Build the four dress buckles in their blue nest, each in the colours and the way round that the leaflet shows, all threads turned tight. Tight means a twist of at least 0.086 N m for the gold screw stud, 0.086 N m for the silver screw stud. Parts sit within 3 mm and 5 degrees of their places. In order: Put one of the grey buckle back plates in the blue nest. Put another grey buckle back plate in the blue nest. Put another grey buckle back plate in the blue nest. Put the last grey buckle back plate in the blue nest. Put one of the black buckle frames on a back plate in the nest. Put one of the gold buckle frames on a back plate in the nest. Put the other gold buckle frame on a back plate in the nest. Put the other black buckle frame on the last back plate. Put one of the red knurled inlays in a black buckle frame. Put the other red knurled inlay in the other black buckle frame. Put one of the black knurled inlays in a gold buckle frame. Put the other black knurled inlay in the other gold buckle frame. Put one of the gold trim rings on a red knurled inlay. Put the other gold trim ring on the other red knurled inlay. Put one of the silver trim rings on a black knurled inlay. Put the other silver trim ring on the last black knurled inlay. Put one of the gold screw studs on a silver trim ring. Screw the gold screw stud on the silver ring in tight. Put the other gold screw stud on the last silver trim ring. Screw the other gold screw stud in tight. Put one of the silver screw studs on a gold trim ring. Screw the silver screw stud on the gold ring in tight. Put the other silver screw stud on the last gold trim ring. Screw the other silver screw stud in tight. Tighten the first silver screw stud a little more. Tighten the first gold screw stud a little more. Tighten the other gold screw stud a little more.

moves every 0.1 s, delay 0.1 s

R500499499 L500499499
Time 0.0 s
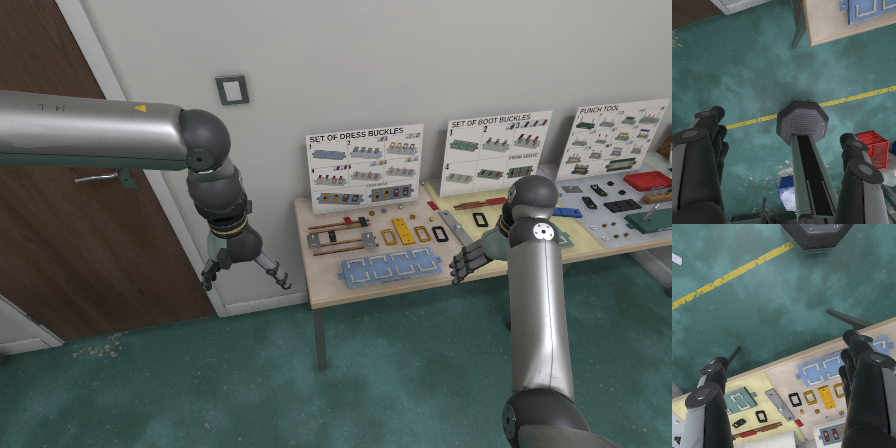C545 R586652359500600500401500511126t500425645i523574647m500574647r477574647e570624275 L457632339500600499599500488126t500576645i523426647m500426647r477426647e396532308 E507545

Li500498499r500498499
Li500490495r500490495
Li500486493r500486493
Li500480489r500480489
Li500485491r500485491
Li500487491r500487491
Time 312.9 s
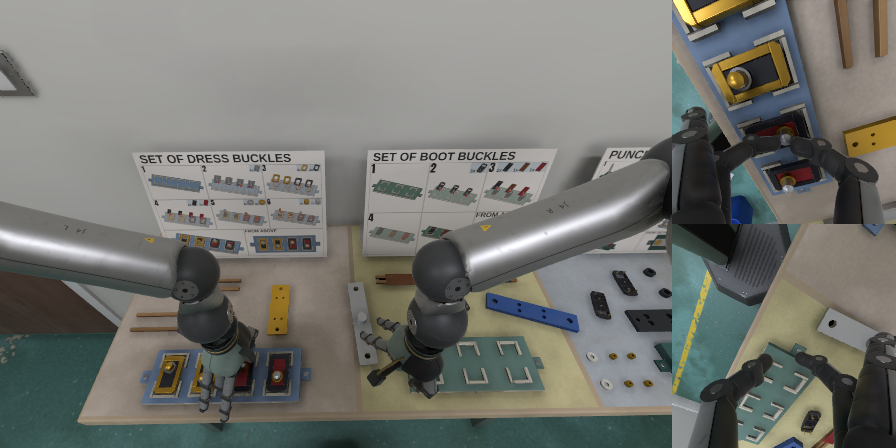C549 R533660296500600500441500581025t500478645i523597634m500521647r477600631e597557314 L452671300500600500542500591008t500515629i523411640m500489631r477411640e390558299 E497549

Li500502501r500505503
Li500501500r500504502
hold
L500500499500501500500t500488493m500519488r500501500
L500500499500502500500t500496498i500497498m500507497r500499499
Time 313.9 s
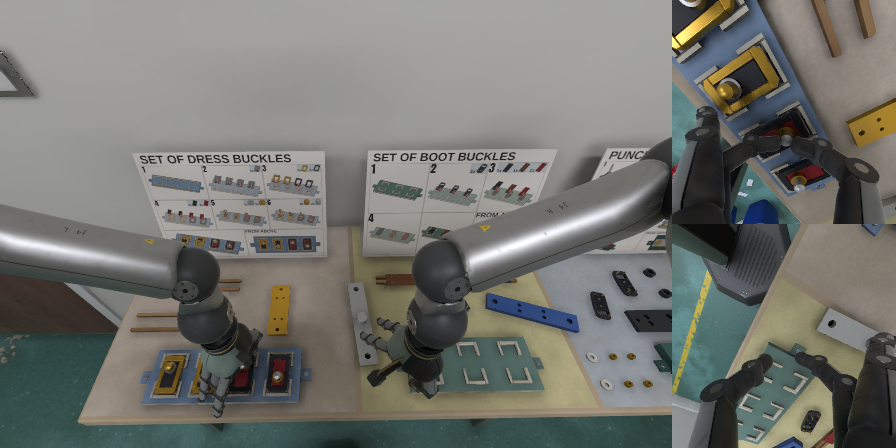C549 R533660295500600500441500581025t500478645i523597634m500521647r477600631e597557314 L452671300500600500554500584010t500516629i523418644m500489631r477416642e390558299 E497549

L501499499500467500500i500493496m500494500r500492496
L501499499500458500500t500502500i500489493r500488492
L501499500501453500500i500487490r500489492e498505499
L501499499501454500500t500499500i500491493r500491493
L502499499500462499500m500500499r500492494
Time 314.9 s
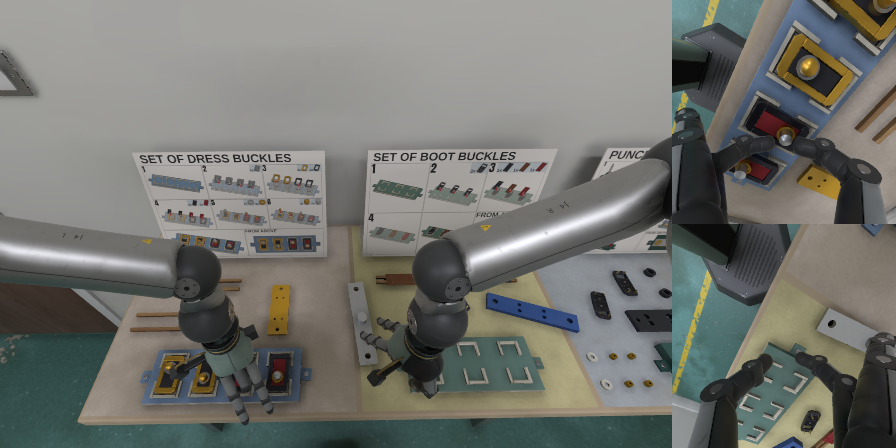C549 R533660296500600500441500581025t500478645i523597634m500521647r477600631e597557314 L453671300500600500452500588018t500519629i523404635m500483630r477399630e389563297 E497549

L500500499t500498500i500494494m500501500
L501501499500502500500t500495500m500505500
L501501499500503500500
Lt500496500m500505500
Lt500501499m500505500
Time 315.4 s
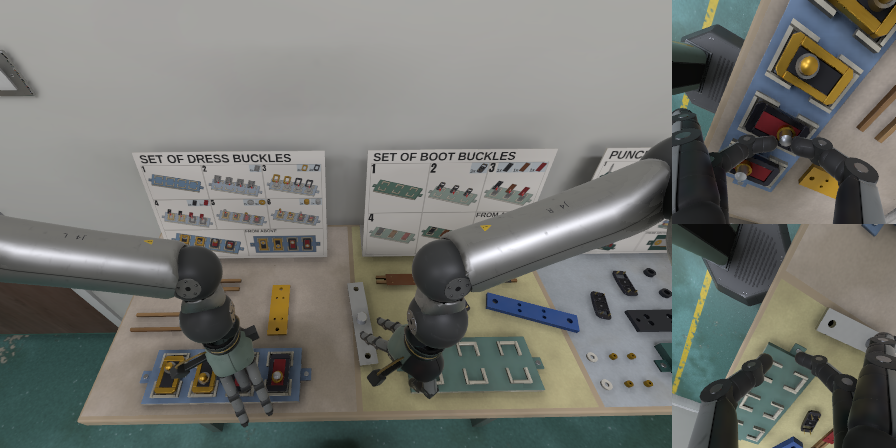C549 R533660295500600500441500581025t500478645i523597634m500521647r477600631e597557314 L453671300500600500454500589012t500516629i523402633m500486630r477398629e389563297 E497549

Lt500502499m500505500
L501500499500502500500t500500499m500501500
L500500499500508500500t500493496i500497497m500507495r500503502
L500499499500516500500t500487493i500500499m500515489r500506505
L500499499500524500500t500484490i500503502m500521484r500506505e503493503
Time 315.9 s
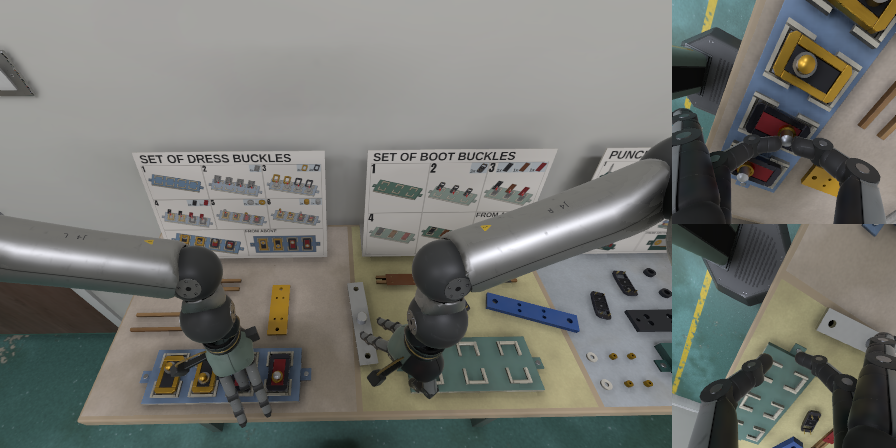C549 R533660296500600500441500581025t500478645i523597634m500521647r477600631e597557315 L453671300500600500459500591009t500516629i523402633m500490631r477398630e389563297 E497549

L500499499501528500500i500504503r500506505
L500499499501526500500t500484490i500503502m500522484r500506505
L500499499500520500500i500502501r500507505
L500499499500512501500r500507504
Li500499499r500507504
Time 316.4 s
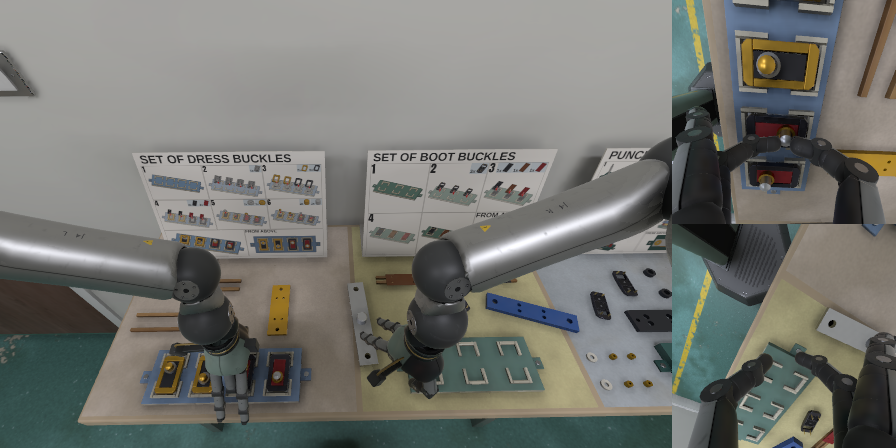C549 R533660295500600500441500581025t500478645i523597634m500521647r477600631e597557314 L453671300500600500501500600008t500515629i523412641m500489631r477407637e389561298 E497549

L501500499500501500500r500507504
Lr500507504
Lr500507504
L501500499500501500500
L500500499500507500500
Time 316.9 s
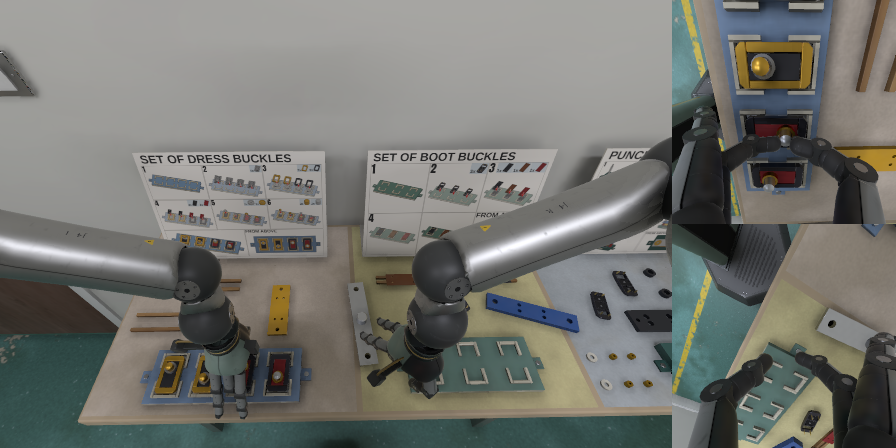C549 R533660296500600500441500581025t500478645i523597634m500521647r477600631e597557314 L453671300500600500505500600008t500515629i523416643m500489631r477418643e390561298 E497549

L500500499500514500500
L500500499500516500500
L500500499500516501500
L501500499500510501500
L501500499500504500500
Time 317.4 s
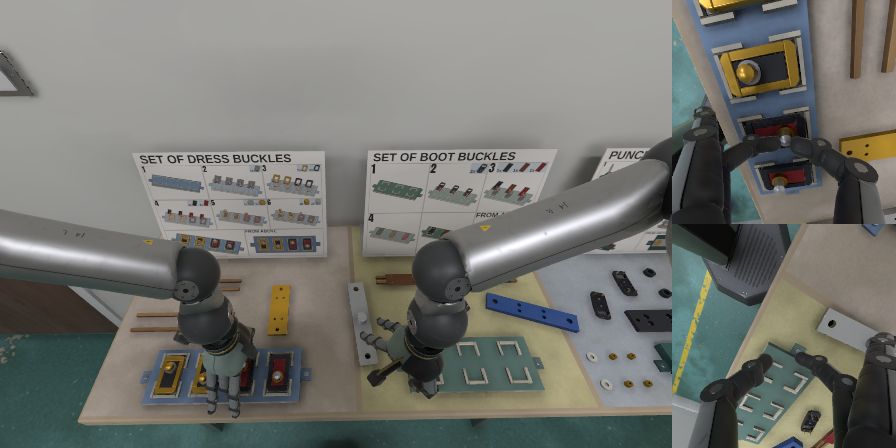C549 R533660296500600500441500581025t500478645i523597634m500521647r477600631e597557314 L453671300500600500526500597008t500515629i523416643m500489631r477421645e390560298 E497549

hold
hold
L501500499500509500500
L500500499500518500500
L500500499500521500500e502495502
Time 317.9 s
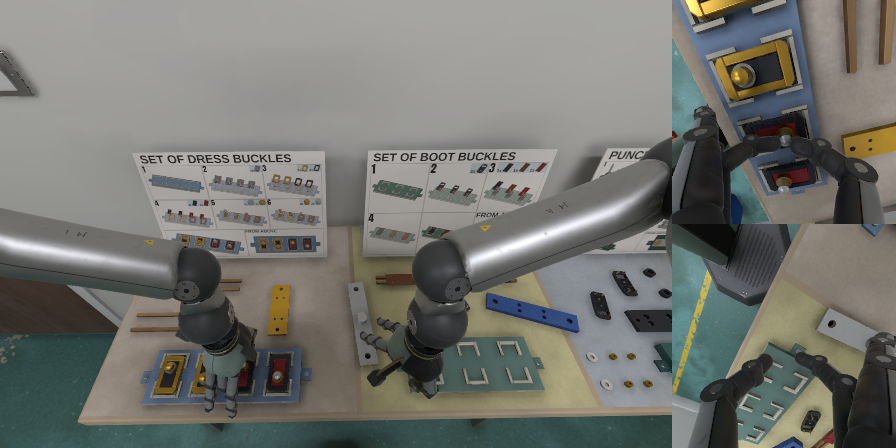C549 R533660296500600500441500581025t500478645i523597634m500521647r477600631e597557314 L453672300500600500534500594008t500515630i523416643m500489631r477421645e390560298 E497549

L500500499500520500500
L500499499500513501500
hold
hold
L500500499500502500500t500488492i500496498m500518488
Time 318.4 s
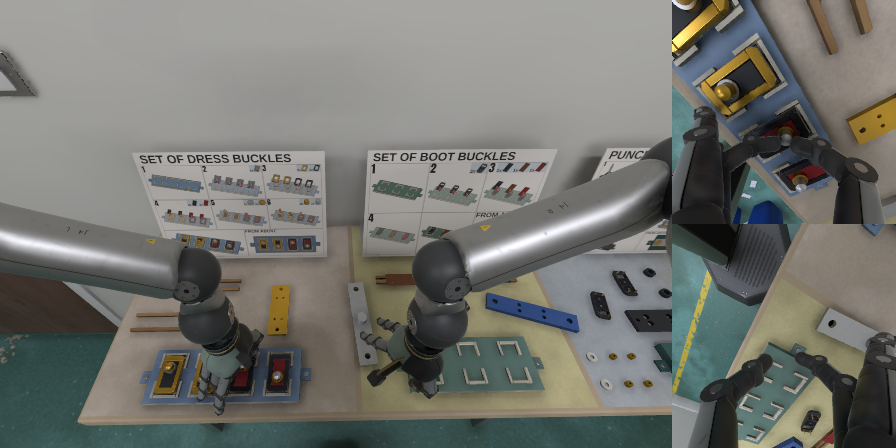C549 R533660295500600500441500581025t500478645i523597634m500521647r477600631e597557314 L452671300500600500557500582008t500515630i523416643m500489631r477421645e391558299 E497549

L500500499500503500500t500496498i500499499m500507497
Lt500501500i500501500m500500501
L500498499500500500500i500501501m500499500
L499491499500496500500t500501500
L497484498500490500500t500502500m500498500
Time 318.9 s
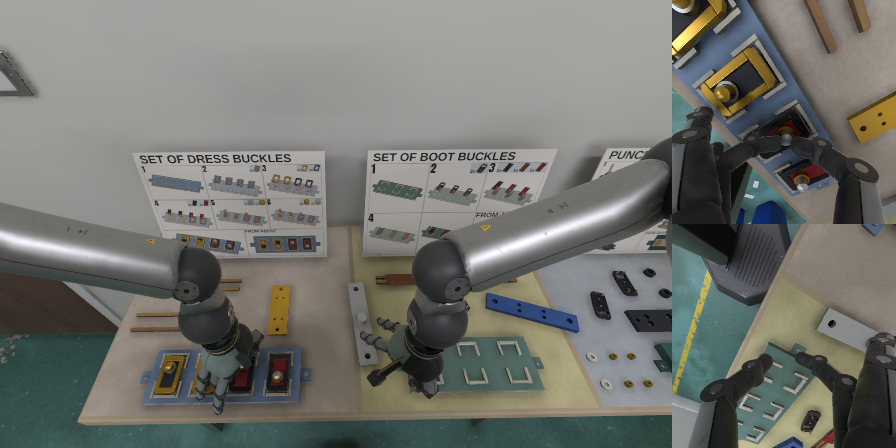C549 R533660296500600500441500581025t500478645i523597634m500521647r477600631e597557314 L452671300500600500559500581009t500516630i523416643m500489631r477421645e391558299 E497549

L491487497500477500500t500503500i500494497m500495500r500492496
L486496494500465499500i500490493m500494500r500486492
L483499494500459499500i500489492r500483489e482503484
L483499494500458500500i500494495m500498500r500486490e484502486
L483499494500457500500i500489491r500490492e484501485
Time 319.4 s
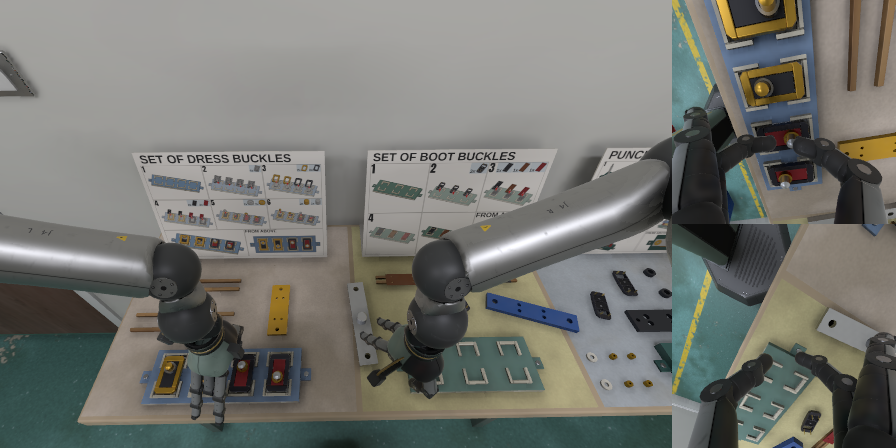C549 R533660295500600500441500581025t500478645i523597634m500521647r477600631e597557314 L447667298500600500515500599017t500519630i523409639m500484631r477409638e384556294 E497549

L483500494500457500500r500494495e484502484
L483500494500457500500i500492493r500496497e484503483
L484500494501459500500i500493494e486502484
L486501495501464500500i500496496
L490504496500473500500
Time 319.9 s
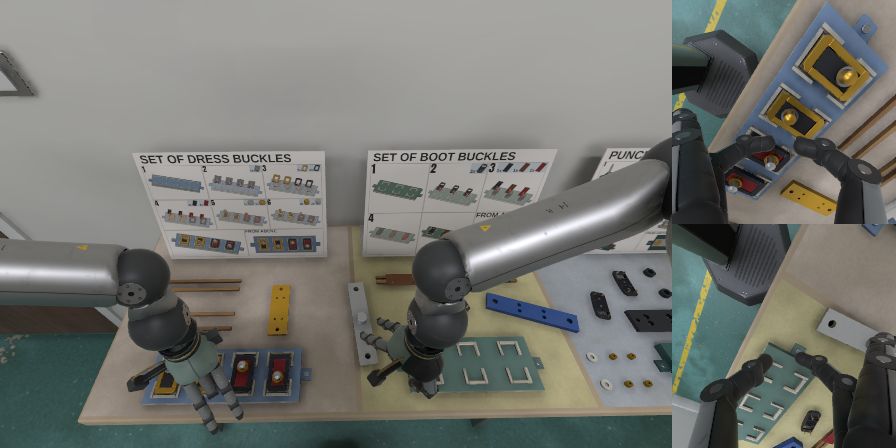C549 R533660296500600500441500581025t500478645i523597634m500521647r477600631e597557314 L438667295500600500439500579018t500519629i523402633m500483631r477398630e375557284 E497549

L495509497500485500500i500498498r500499498
L498512498
L500508499r500497497
Lr500498498
L501499499500500500500
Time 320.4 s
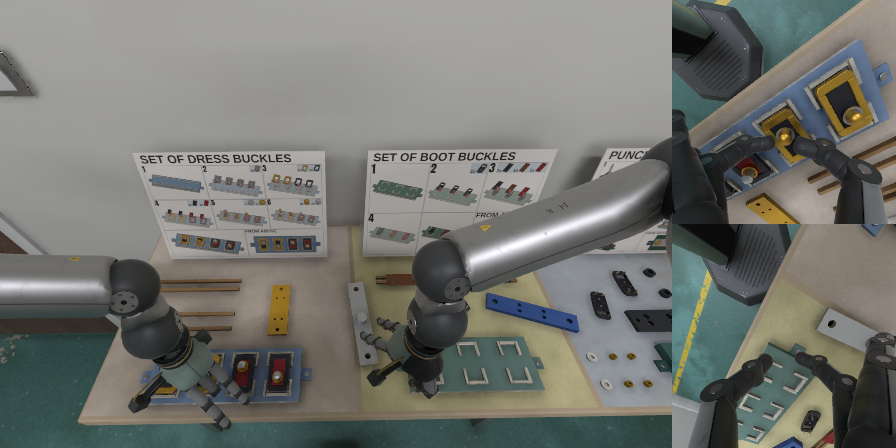C549 R534660296500600500441500581025t500478645i523597634m500521647r477600631e597557314 L435671294500600500421500561018t500519630i523397629m500483631r477401632e373560281 E497549

hold
Lt500498500m500502500r500496497
L500499499500502500500t500494500m500505500
L501499499500503500500m500505500
L501499499m500505500
Lt500501499m500505499
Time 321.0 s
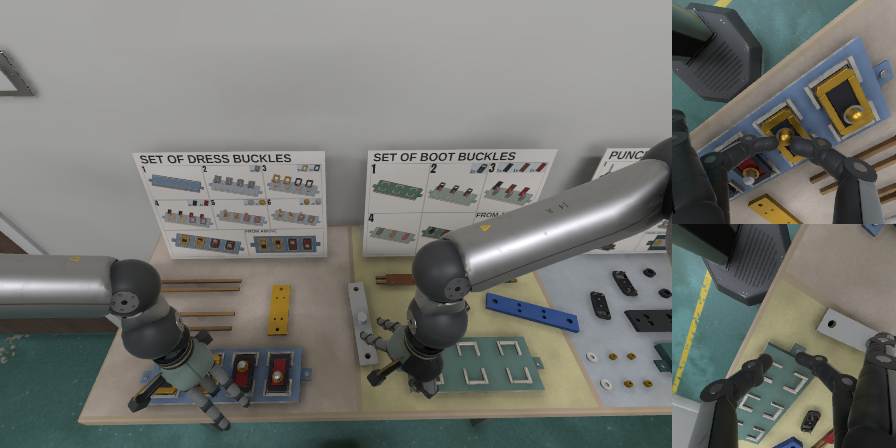C549 R534660296500600500441500581025t500478645i523597634m500521647r477600631e597557314 L435671294500600500422500563010t500515630i523397629m500487631r477398630e373560282 E497549

Lm500505500
L501499499500502500500t500497497i500501501m500505497r500501500
L500499499500510500500t500490494i500505504m500512492r500504503
L500499499500520500500t500485491i500506505m500519486r500506505
L500499499500529500500t500484490i500506505m500521484r500506505
L500499499500536501500t500483489i500506505m500523483r500506505e503495505
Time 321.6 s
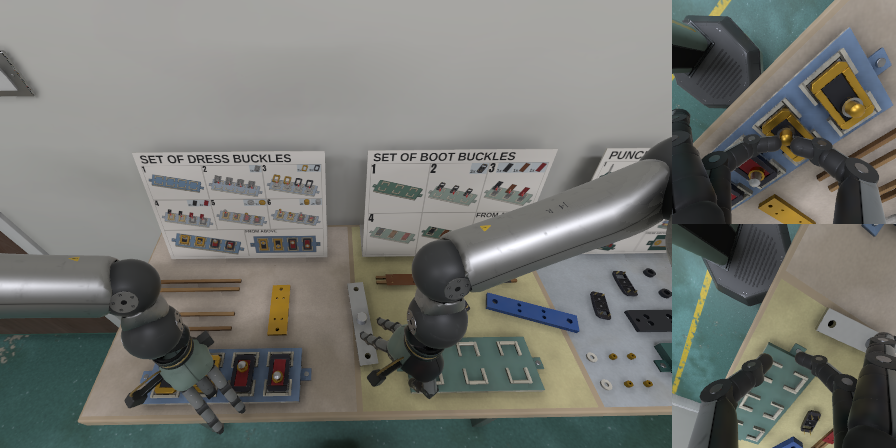C549 R533660296500600500441500581025t500478645i523597634m500521647r477600631e597557314 L435671294500600500433500574008t500516629i523401632m500490631r477401632e373560281 E497549

L500499499500539501500i500506505r500507505
L500499499500539500500i500507505r500507504e497504496
L500500499500539500500t500484489i500507504r500507504
L499500499500539501500i500505503r500507504
L500499499500540501500i500506503r500507504
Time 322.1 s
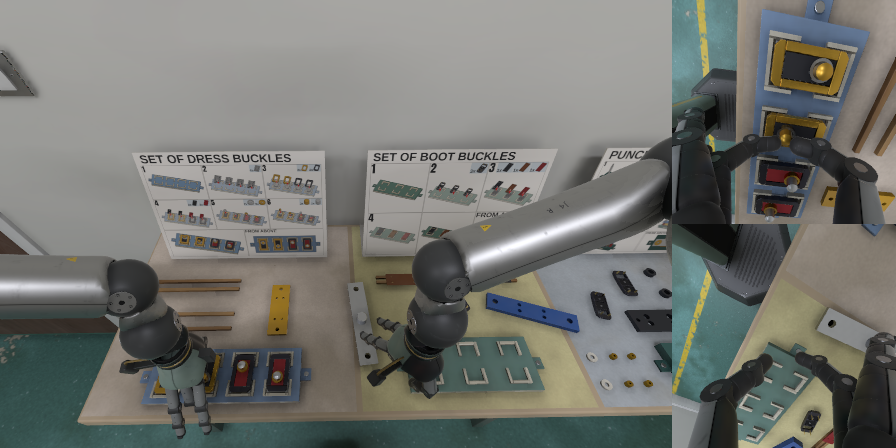C549 R533660296500600500441500581025t500478645i523597634m500521647r477600631e597557314 L435671294500600500496500600008t500515630i523411639m500489631r477411639e372560281 E497549

L500499499500539500500i500507504r500506503
L500500499500533500500r500506503
L500500499500526500500i500505502r500505503e503496503
L500499499500515500500
hold
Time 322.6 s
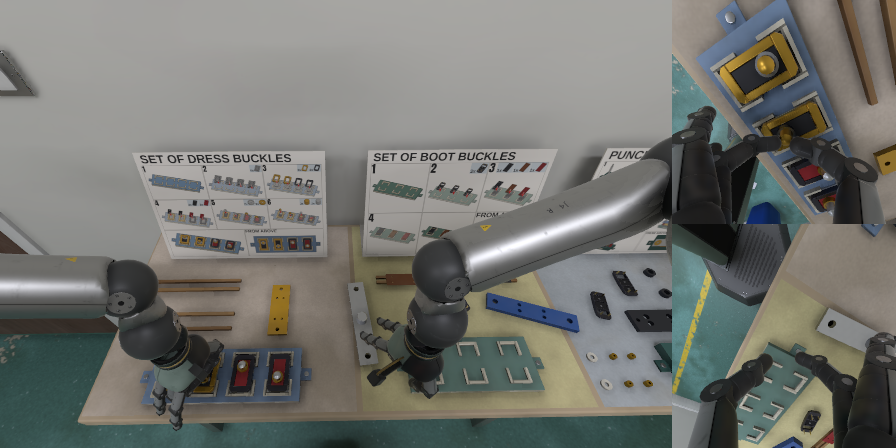C549 R534660296500600500441500581025t500478645i523597634m500521647r477600631e597557315 L434671294500600500557500582008t500515630i523419644m500489631r477420644e373559282 E497549

Li500502501m500524482
hold
L501500499500501500500
L501500499500507501500
L501499499500514501500e500505500
L500499499500517500500
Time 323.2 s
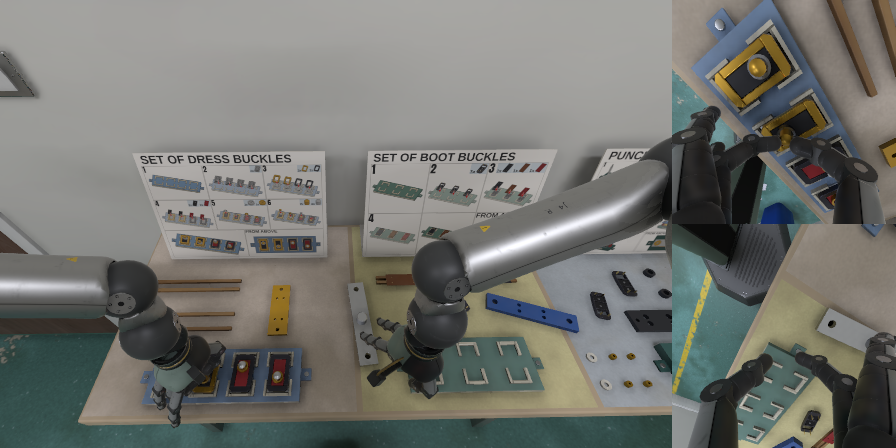C549 R534660296500600500441500581025t500478645i523597634m500521647r477600631e597557315 L434671294500600500563500578008t500515630i523422645m500489631r477422645e373559282 E497549

L500500499500515500500
L500500499500510500500
hold
hold
L501499499500502500500t500487493m500519487
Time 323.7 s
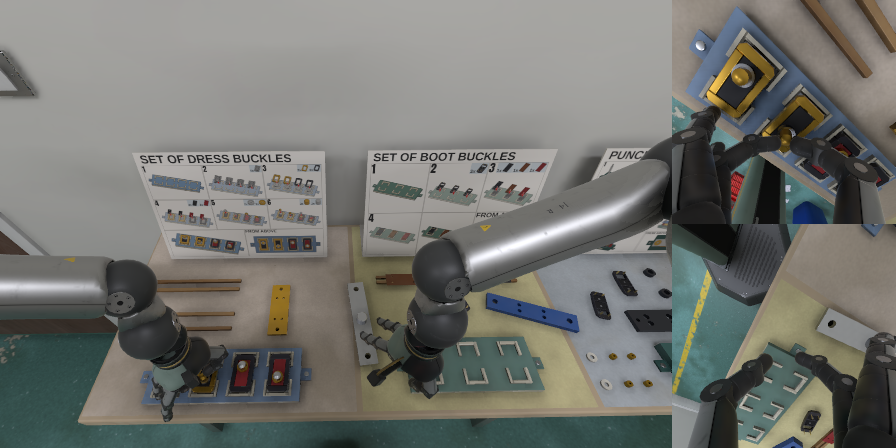C549 R533660296500600500441500581025t500478645i523597634m500521647r477600631e597557315 L434671294500600500578500563008t500515630i523422645m500489631r477422645e372560281 E497549

L501499499500503500500t500496498m500507496
Lt500501500m500500501
L501500499500500500500m500499500
L501500499500491500500t500501500
L501500499501479500500t500502500m500498500
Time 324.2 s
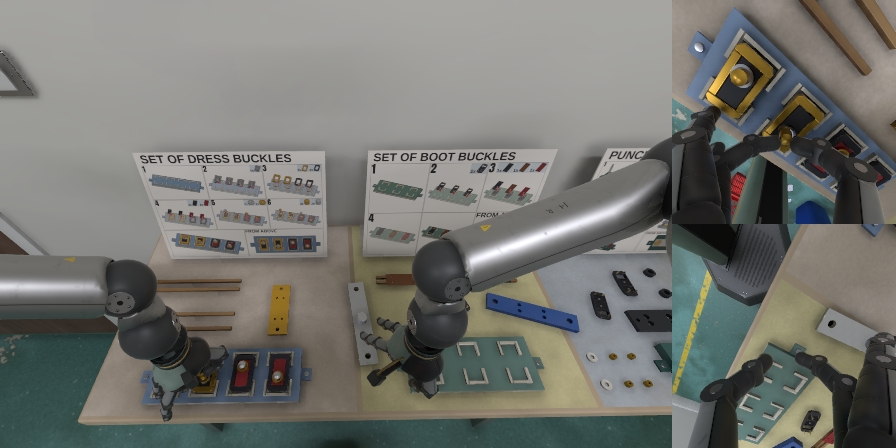C549 R534660296500600500441500581025t500478645i523597634m500521647r477600631e597557315 L434671294500600500579500562009t500516630i523422645m500489632r477422645e372560281 E497549

L501500499501466500500t500504500m500496500
L501499499500456500500t500505500i500492496m500494500r500492496
L500499499500452500500t500502499i500484491m500495499r500486492
L501500499500452500500i500483490m500497499r500483489
L501500500500461500500i500485490r500487491
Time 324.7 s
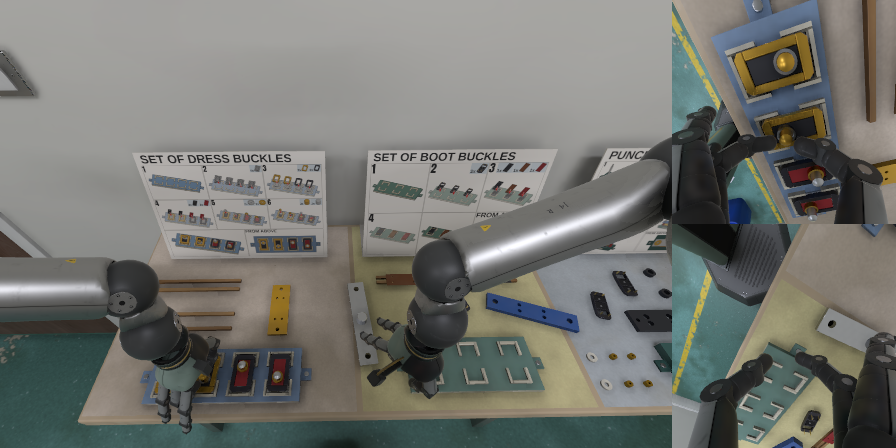C549 R533660296500600500441500581025t500478645i523597634m500521647r477600631e597557314 L434671294500600500525500597018t500520630i523415642m500484631r477415642e372562280 E497549

L501499500500472500500t500499500i500489492r500489492
L501499499500485500500
Li500496497r500495496
hold
L500499499501500500500r500498498
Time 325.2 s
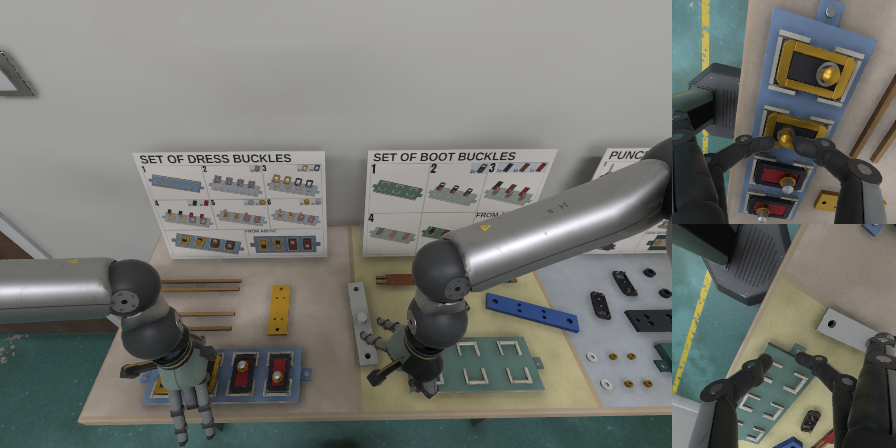C549 R533660296500600500441500581025t500478645i523597634m500521647r477600631e597557314 L435671294500600500481500598018t500519629i523398630m500483631r477399631e372564279 E497549

Li500498498
L500500499500500500500i500498498
hold
L501499499t500498500m500502500
L501499499500502500500t500495500m500505500
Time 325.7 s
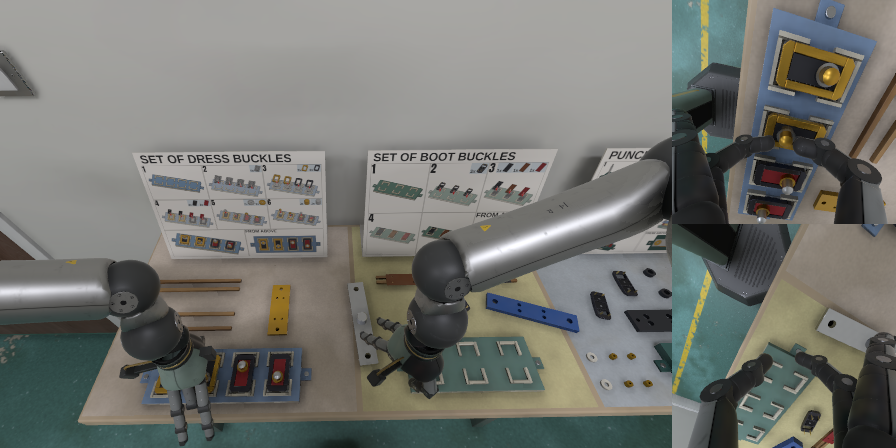C549 R534660296500600500441500581025t500478645i523597634m500521647r477600631e597557315 L435672294500600500481500598018t500519629i523399631m500483631r477398629e372564279 E497549

L501499499500503500500i500498498m500505500
L501500499t500496500m500505500
Lt500501500m500505500
Lm500505500
L501500498500501500500t500498498i500498498m500504497r500500501
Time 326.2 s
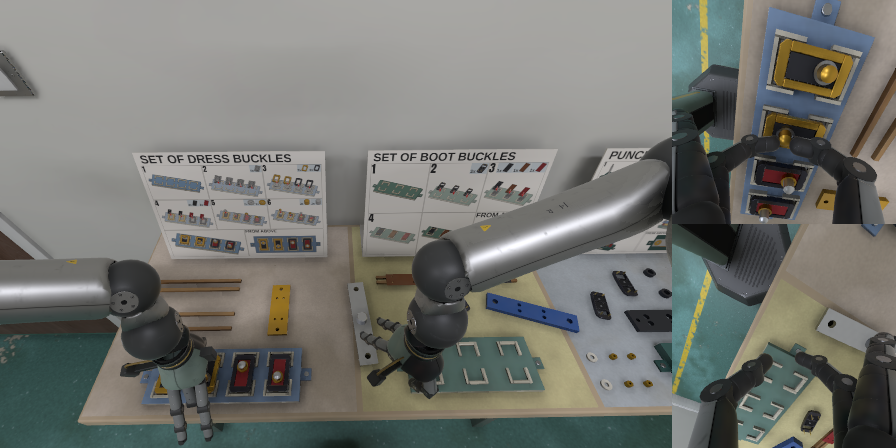C549 R534660296500600500441500581025t500478645i523597634m500521647r477600631e597557314 L435672294500600500483500599009t500515630i523400631m500488631r477398629e372564279 E497549

L500500499500508500500t500496498i500499499m500504497r500503503e501497502
L500500500500516500500t500495497i500501500m500504497r500505504
L500499500500524500500t500495498m500505498r500503503
L500499499500529501500t500495498i500501500m500507497r500501501
L500500499500526501500t500494497m500508496r500499499
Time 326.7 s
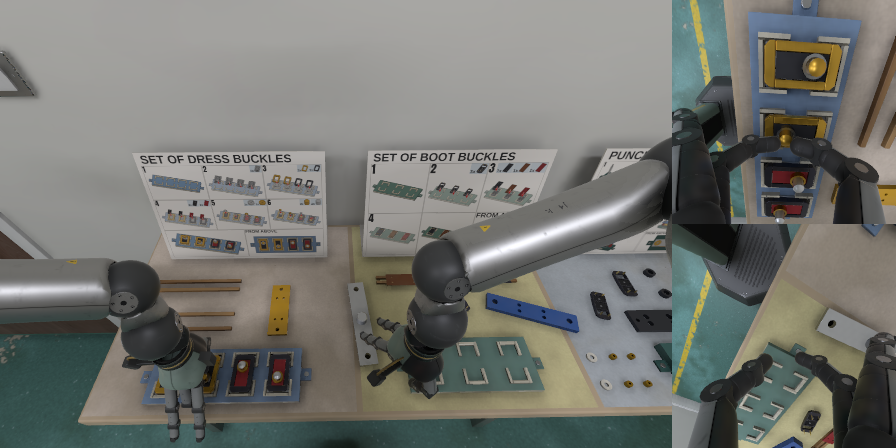C549 R533660296500600500441500581025t500478645i523597634m500521647r477600631e597557314 L435672294500600500505500600009t500515629i523403634m500489630r477403634e372563280 E497549

L500500499500520500500
L500500499500511500500t500493497i500497498m500510495r500501500
L500500499500504500500t500493496i500497498r500503502
Lm500511494r500505504
Lt500492495i500499499m500512493r500506504
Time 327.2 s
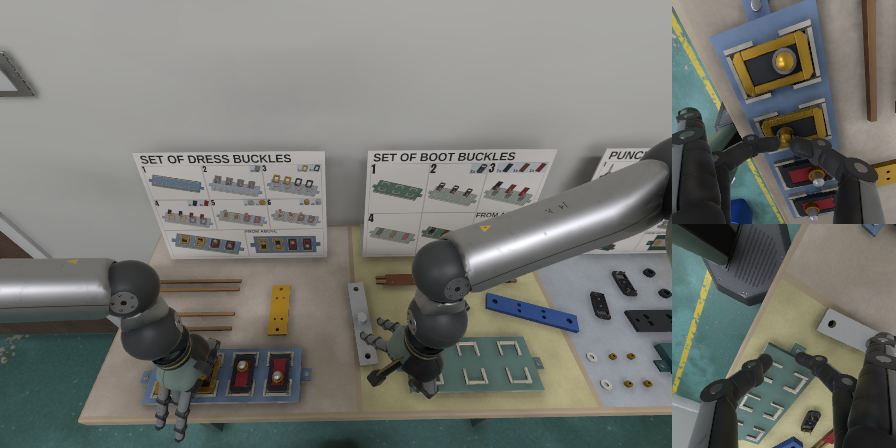C549 R533660296500600500441500581025t500478645i523597634m500521647r477600631e597557315 L435672294500600500535500594009t500515629i523405636m500489631r477404634e372563280 E497549

L500500499500501500500
L500500499500507500500t500491495i500501501m500514492
L500500499500513500500i500503502r500503502e503497503
L500500499500516500500t500490494m500515491
L500500499500515500500
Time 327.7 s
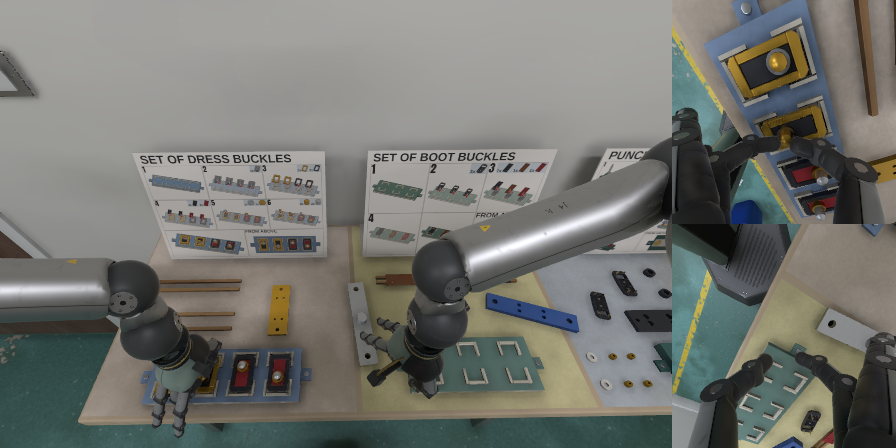C549 R533660296500600500441500581025t500478645i523597634m500521647r477600631e597557315 L434672294500600500544500590008t500515629i523405636m500489631r477410639e372562280 E497549

L500500499500509500500t500489494i500503502m500516490r500503502
Lt500488493i500504502m500517489
L501500499501501500500
Li500504502m500518488r500503501
Lt500487492i500505503m500519487
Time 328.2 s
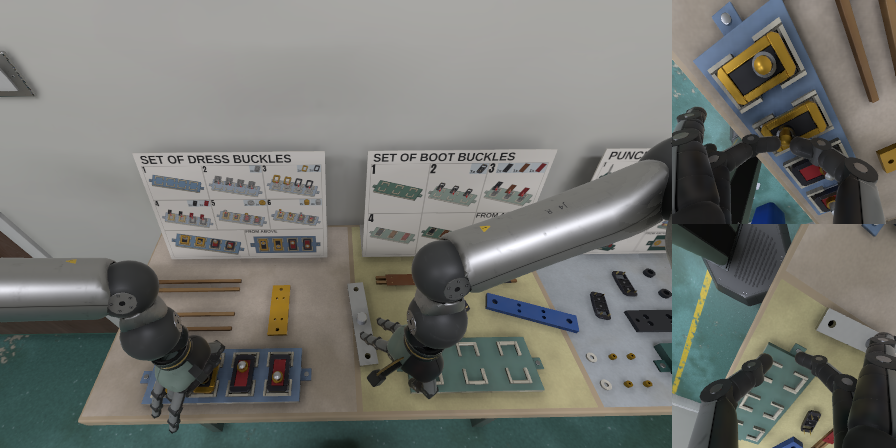C549 R533660296500600500441500581025t500478645i523597634m500521647r477600631e597557315 L434672294500600500556500583008t500515629i523411640m500489631r477414641e372562280 E497549

Lt500490494i500504502m500515491
L501500499499502500500t500496498i500499500m500506497r500499500
L501500499500503500500t500501500i500497498m500500501r500498499
Lm500499500
L500498499t500502500
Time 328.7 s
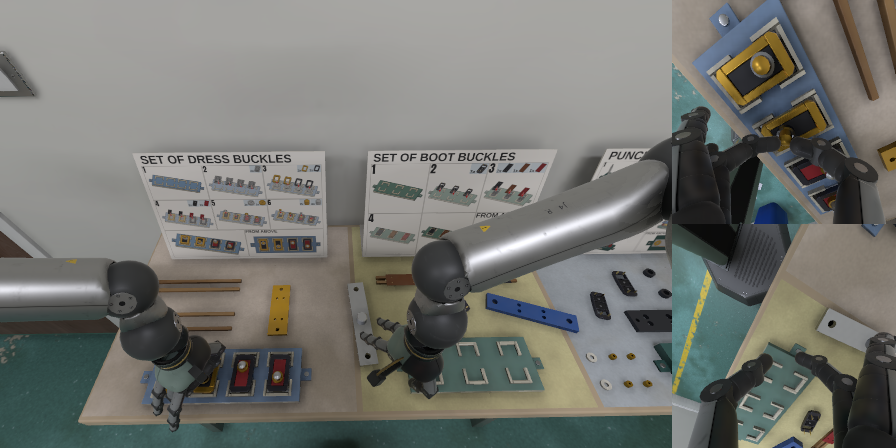C549 R533660296500600500441500581025t500478645i523597634m500521647r477600631e597557314 L434672294500600500558500581009t500515629i523413641m500489631r477415642e372562280 E497549

L498491500500498500500t500502500m500498500r500499500
L494484501500493500500t500504500i500498499m500496500r500498499
L485487504500480500500t500503500i500492495m500495500r500491495
L475495506500468500500t500501500i500490494r500488492
L469499508500462500500i500490493r500488491
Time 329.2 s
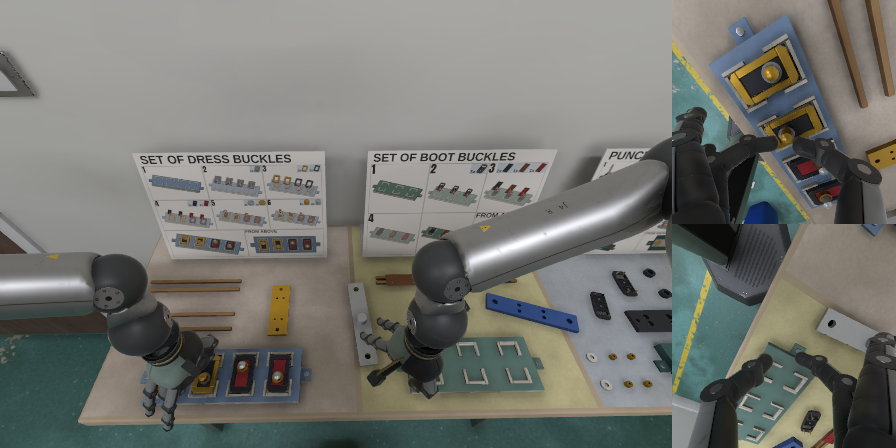C549 R533660296500600500441500581025t500478645i523597634m500521647r477600631e597557314 L431667295500600500547500588015t500519629i523410638m500485631r477411640e369559276 E497549

L469500508500463500500i500493494r500494495e488496479
L475502506500470500500i500496496r500494494
L483505505500478500500i500497497r500493494
L491509503500488500500r500496496
L497510500r500496496
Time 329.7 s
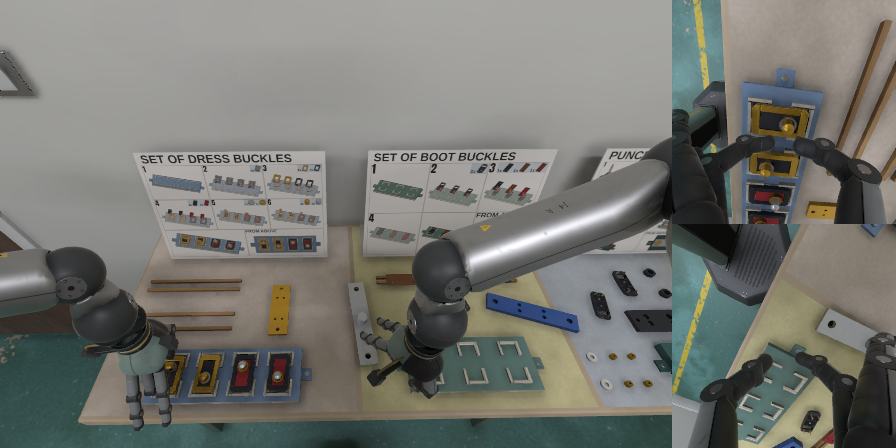C549 R534660296500600500441500581025t500478645i523597634m500521647r477600631e597557315 L418668299500600500492500600018t500519629i523399631m500483631r477402633e363558266 E497549

L500507499r500498498
L501502499
hold
hold
hold
hold
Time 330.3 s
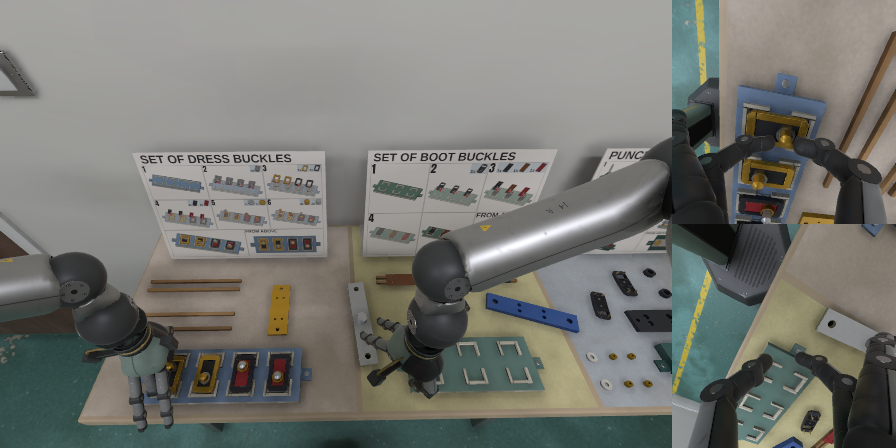C549 R534660296500600500441500581025t500478645i523597634m500521647r477600631e597557315 L416672299500600500486500599018t500519629i523398629m500483631r477397629e363560266 E497549

L502499499
hold
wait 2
L500498499500501500500t500496500m500504500
L500498499500503500500t500495500m500505500
Lt500495500m500505500
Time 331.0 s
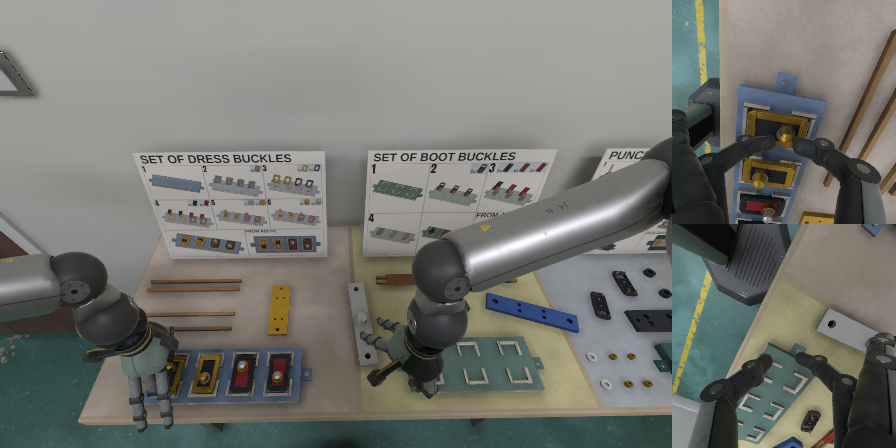C549 R534660296500600500441500581025t500478645i523597634m500521647r477600631e597557315 L416671299500600500487500599015t500517629i523398629m500485631r477397629e363560266 E497549

Lt500496500m500505500
Lt500501500m500505500
L500499498500502500500t500500499m500501499
L500500498500510500500t500495496i500502502m500509494r500503503
L500500499500519501500t500488493i500505504m500516489r500506505
